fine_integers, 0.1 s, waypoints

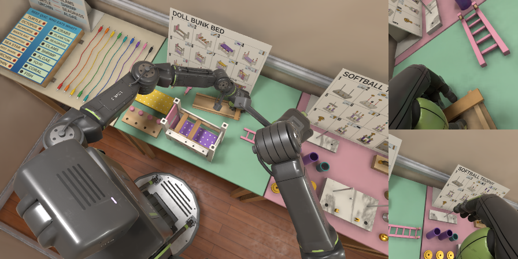R 478 -130 1206, 0 0 -100, 100 0 0, 96, tips 15 -12 123, 21 106 124, 4 106 125, -13 107 122, -28 104 102. L 617 65 782, 0 0 -100, -53 84 0, 15, tips 15 -26 124, 15 -68 125, 6 -44 75, -10 -40 66, -21 -39 59. Base. Camera 191 -137 1829, 20 24 -95, 75 -66 -1
47777,-13042,120609,-22205,-22194,26,9600,1496,-1203,12307,2111,10564,12424,395,10632,12533,-1254,10667,12163,-2814,10436,10223,61688,6509,78172,8743,-30162,-54,1529,1492,-2575,12394,1548,-6842,12491,647,-4364,7462,-997,-4014,6640,-2095,-3940,5928,0,0,0

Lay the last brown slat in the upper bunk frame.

47780,-13009,120612,-22219,-22201,16,9600,1492,-1200,12307,2112,10562,12425,393,10631,12533,-1256,10666,12164,-2815,10434,10224,61706,6537,78217,8618,-30216,-53,998,1491,-2925,12394,1448,-6592,12490,642,-4360,7490,-984,-4019,6683,-2143,-3946,5938,18,-28,-3
